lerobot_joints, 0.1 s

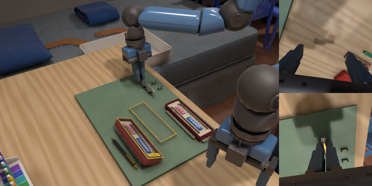R joints 60 7 87 6 -98 -130, 289 -533 45, 4 12 -99, -94 34 0, 10. L joints -33 30 67 0 -97 33, 526 -76 120, 0 0 -100, 0 100 0, 94. Torso joints 755. Camera 896 -12 597, -59 -51 -62, -64 77 -3
{"right_j1.pos": 60.0, "right_j2.pos": 6.6, "right_j3.pos": 87.0, "right_j4.pos": 5.8, "right_j5.pos": -98.4, "right_j6.pos": -129.6, "right_grip.pos": 10, "left_j1.pos": -33.1, "left_j2.pos": 30.0, "left_j3.pos": 66.8, "left_j4.pos": 0.0, "left_j5.pos": -96.8, "left_j6.pos": 33.1, "left_grip.pos": 100, "t1.pos": 755.2}

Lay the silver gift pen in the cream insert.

{"right_j1.pos": 58.9, "right_j2.pos": 5.1, "right_j3.pos": 92.9, "right_j4.pos": 5.7, "right_j5.pos": -102.5, "right_j6.pos": -128.2, "right_grip.pos": 7, "left_j1.pos": -33.1, "left_j2.pos": 29.9, "left_j3.pos": 66.9, "left_j4.pos": 0.0, "left_j5.pos": -96.8, "left_j6.pos": 33.1, "left_grip.pos": 100, "t1.pos": 755.1}
